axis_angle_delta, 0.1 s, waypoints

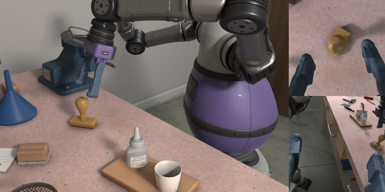R 412 -56 247, -31 91 -27, 95 29 -9, 100. L 545 328 118, 33 10 -94, 39 -92 4, 73. Camera 488 1107 447, -11 -90 -42, -99 12 0

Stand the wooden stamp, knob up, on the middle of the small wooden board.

right position: 0.0 0.0 0.0
left position: 0.5 0.4 -1.5; rotation: 0.61 -0.79 0.03 0.8
